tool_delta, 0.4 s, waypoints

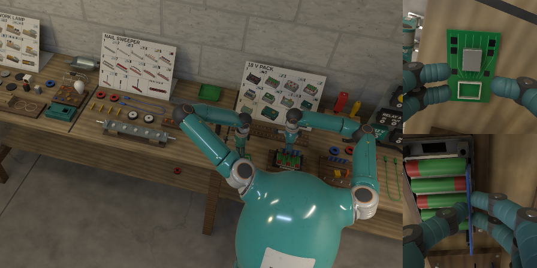R 512 1400 1118, 14 99 -1, 23 -3 97, 0, tips 0 -9 145, 12 7 146, -12 7 146. L 262 1426 1102, 1 100 0, -5 0 100, 34, tips 0 27 129, 12 -24 130, -12 -24 130. Base. Camera 1485, 5 76 65, 100 -6 0

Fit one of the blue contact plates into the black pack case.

R500500504501500500500t500507497i500494497m500494497 L500500500500500500499t500499500i500499500m500499500 B500500500
